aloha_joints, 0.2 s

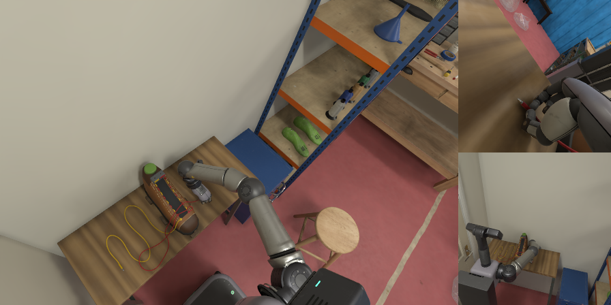R joints 95 26 45 57 129 95 11, 487 -222 2, -1 0 -100, -99 -12 0, 0, tips 15 31 90, 16 44 92, 6 37 54, -8 35 49. Torso joints 783. Base. Camera 251 88 1043, 27 -46 -84, -68 -71 17
[1.656, 0.451, 0.793, 0.988, 2.245, 1.661, 0.196, 0.00, 0.015, 0.031, 0.090, 0.016, 0.044, 0.092, 0.006, 0.037, 0.054, -0.008, 0.035, 0.049, 0.783, 0.000, 0.000, 0.000]

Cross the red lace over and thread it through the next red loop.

[1.798, 0.494, 0.795, 1.101, 2.223, 1.736, 0.186, 0.01, 0.015, 0.036, 0.088, 0.016, 0.040, 0.090, 0.006, 0.037, 0.054, -0.008, 0.035, 0.049, 0.783, 0.000, 0.000, 0.000]
